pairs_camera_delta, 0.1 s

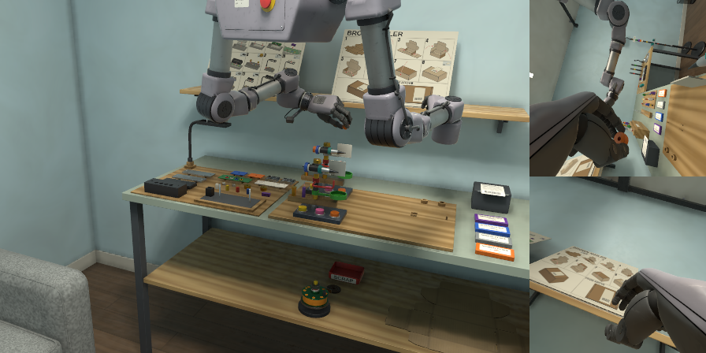R 531 -210 1512, 0 14 99, 25 -96 13, 32, tips 15 24 124, 23 70 125, 5 70 125, -11 40 66, -27 38 59. L 272 -177 1562, 75 57 34, -50 15 85, 16, tips 14 -30 125, 22 -61 125, 5 -61 125, -12 -43 56, -28 -41 50. Base. Camera 1377, 2 -95 -30

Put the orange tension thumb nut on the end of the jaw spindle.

R: position x=+0 y=+1 z=-1 rotation rx=-0.1 ry=+0.0 rz=+0.0 thumb thumb_x=+0 thumb_y=+0 thumb_z=+0 index index_x=+0 index_y=+0 index_z=+0 middle middle_x=+0 middle_y=+0 middle_z=+0 ring ring_x=+0 ring_y=+0 ring_z=+0 little little_x=+0 little_y=+0 little_z=+0 | L: position x=+0 y=+1 z=-1 rotation rx=+0.0 ry=+0.0 rz=+0.0 grip=-15 thumb thumb_x=+1 thumb_y=-13 thumb_z=-4 index index_x=-1 index_y=+8 index_z=-2 middle middle_x=+0 middle_y=+5 middle_z=-2 ring ring_x=+0 ring_y=+0 ring_z=+0 little little_x=+0 little_y=+0 little_z=+0 | base forward=+22 left=+29 turn_left=+2.3
